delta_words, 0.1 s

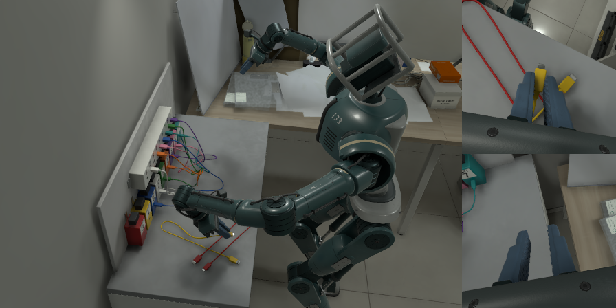R 68 915 1603, -57 82 8, 13 -1 99, 22. L 3 1096 890, 58 81 5, 10 -1 -99, 12. Base. Camera 1175, 1 65 76, 100 -2 0

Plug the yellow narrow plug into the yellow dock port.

R right 0 L left 11 away 4 ccw 10 close 12 B500500500
